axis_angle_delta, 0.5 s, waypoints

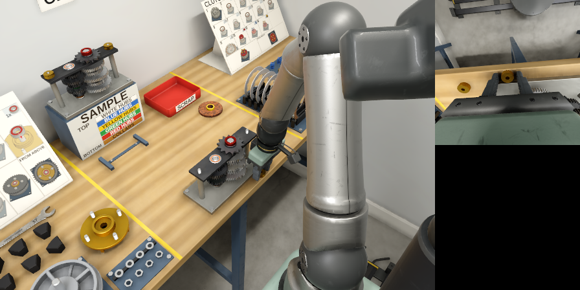R 359 -235 15, 12 0 -99, 0 100 0, 40. Base. Camera -32 361 816, 49 -52 -70, -75 -66 -3

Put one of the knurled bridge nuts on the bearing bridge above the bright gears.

position: 0.0 0.0 0.0; gripper: 1.6
